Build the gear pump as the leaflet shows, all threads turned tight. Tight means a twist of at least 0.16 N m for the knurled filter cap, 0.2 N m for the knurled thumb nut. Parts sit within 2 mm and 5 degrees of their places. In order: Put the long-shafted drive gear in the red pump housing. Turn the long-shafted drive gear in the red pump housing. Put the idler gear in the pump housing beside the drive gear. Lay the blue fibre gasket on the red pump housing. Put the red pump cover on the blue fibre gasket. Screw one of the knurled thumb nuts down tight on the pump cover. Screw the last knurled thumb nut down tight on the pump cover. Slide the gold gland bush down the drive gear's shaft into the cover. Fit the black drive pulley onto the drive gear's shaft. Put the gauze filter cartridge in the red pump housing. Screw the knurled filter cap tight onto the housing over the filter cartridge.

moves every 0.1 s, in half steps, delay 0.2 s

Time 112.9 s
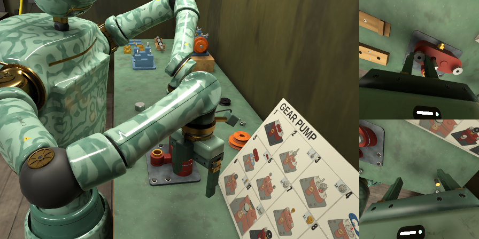C530 R514613385500600500569500428090e457578346 L506630462500600500534500406026e506540526

L500500500499590499500
L500500500497610500500
L499500499499614501500
L499500499499614501500
L500500497499614501500
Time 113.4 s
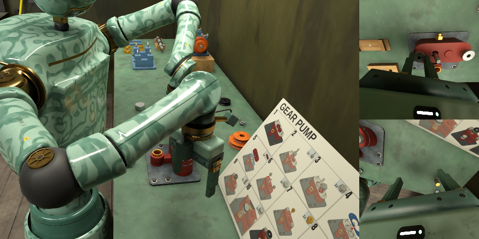C530 R514613385500600500569500428090e457578346 L506630462500600500471500404026e510548530

L498500496499616501500
L498500496499614501500
L498500496497614503500
L497500494497614503500
L496500496497616500500
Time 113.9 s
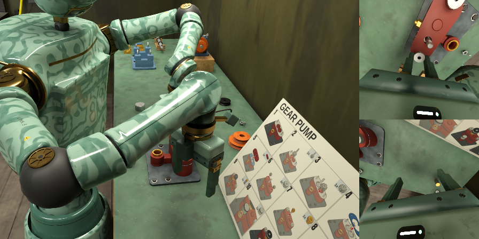C530 R514613386500600500569500428090e457578346 L506630463500600501403501476026e513559533

L496500496497616500500
L496500499499614501500
L496500499500614503500e506552505
L496500499500614503500
L496500499499616501500
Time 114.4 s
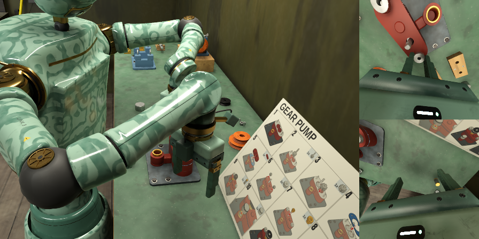C530 R514613385500600500569500428090e457578345 L507630462501600500431500572026e515570534

L496500499499614501500
L496500499499616501500
L496500499499614501500
L496500499500614503500
L496500499500614503500
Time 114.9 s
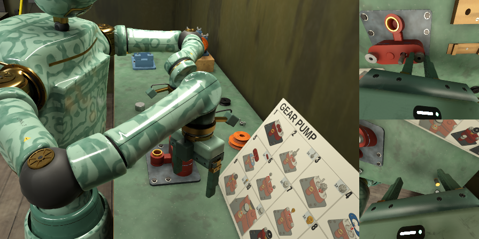C530 R514613385500600500569500428090e457578345 L507630462501600500528500596026e515581534

L496500499499614501500
L496500499499614501500e493550493
L496500499499616501500
L496500499500616503500
L496500499500608503500
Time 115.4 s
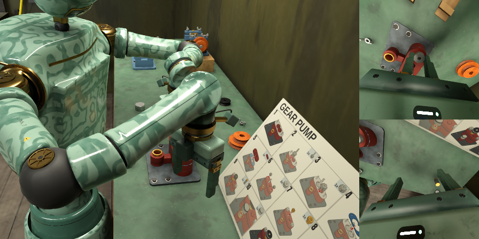C530 R514613385500600500569500428090e457577346 L506630462501600501597499525026e514591533

L496500499499568501500
L496500499499526501500
hold
hold
L496500499499500501510
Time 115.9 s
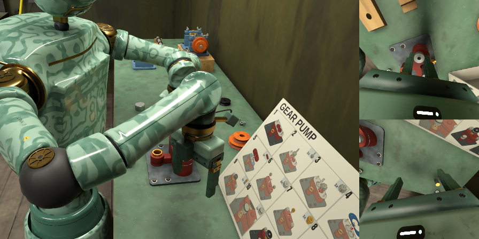C530 R514613385500600500569500428090e457578346 L506630462501600500594499465026e513596532

L496500499499500501507
hold
hold
L500500500500494500500
L500500500500454500500e503490500
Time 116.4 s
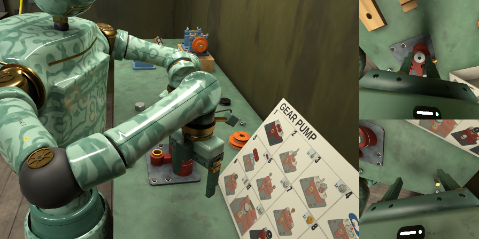C530 R514613385500600500569500428090e457578346 L506630462500600500593500464033e513596532

L499498501500412500500
L499498501500390500500
L497498500500388500500
L500498500501386499500e506462505
L500498500501386499500
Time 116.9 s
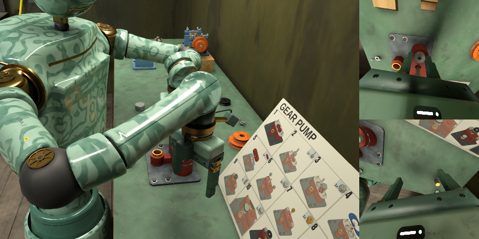C530 R514613385500600500569500428090e457578346 L506630462500600500596500527033e514589533

L499500501500386500500
L499498501500388500500
L499498501501386499500
L500498500501386499500
L499498499499388499500e499466501
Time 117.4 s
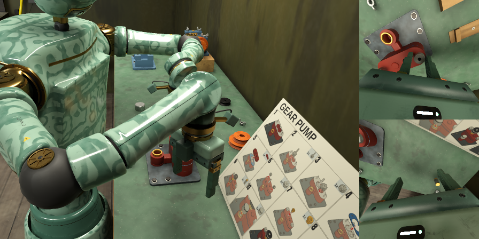C530 R514613385500600500569500428090e457578346 L506630462500600500536500593033e515580534

L499498501500388500500
L499498501500386500500
L499500499501386499500
L499500499501388499500
L499498501500388500500
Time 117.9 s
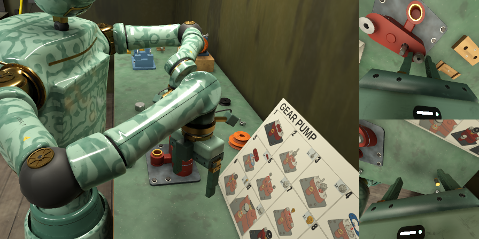C530 R514613385500600500569500428090e457578346 L506630462500600500429500570033e515567534

L499498501500388500500
L499498501500386500500
L499498499500386500500
L499498499500386500500
L499498501501386499500e491466489
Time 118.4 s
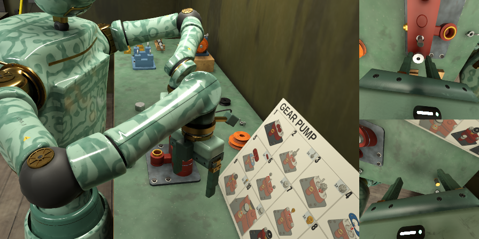C530 R514613385500600500569500428090e457578346 L506630462500600500401500485033e513559533

L499498501501388499500
L499498501500388500500
L500498500500388500500
L500498500500386500500
L497498500500394500500
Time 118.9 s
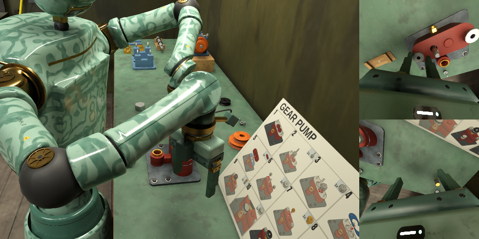C530 R514613385500600500569500428090e457577346 L506630462500600500473500404033e510546529

L497498500500434500500
L499498501500476500500
L501500501500496500500
L500500500500500500467
hold
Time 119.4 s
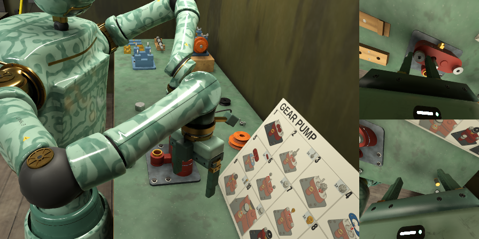C530 R514613385500600500569500428090e457577346 L506630462500600500534500406033e507541526

hold
hold
L500498500500508500500
L499498499500546500500
L499498499500588500500
